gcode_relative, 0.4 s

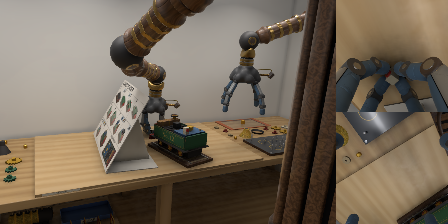R 568 -202 197, 0 0 -100, -24 97 0, 195, tips 0 -107 179, 107 0 179, 0 107 179, -107 0 179. L 815 127 30, 11 1 -99, -94 -34 -11, 17, tips 0 18 178, 19 1 179, 0 -18 178, -20 0 179. Base. Camera -449 611 479, 88 -39 -25, -40 -92 5

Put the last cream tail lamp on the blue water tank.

T1 G91 G1 X0.0 Y0.0 Z0.0 A0.0 B0.0 C0.0 S194.7
T2 G91 G1 X0.0 Y0.0 Z0.0 A0.0 B0.0 C0.0 S29.3
T2 M100 (thumb) 0.0 3.8 0.5
T2 M100 (index) 4.4 0.0 -0.1
T2 M100 (middle) 0.0 -5.1 1.0
T2 M100 (ring) -3.1 0.0 0.0
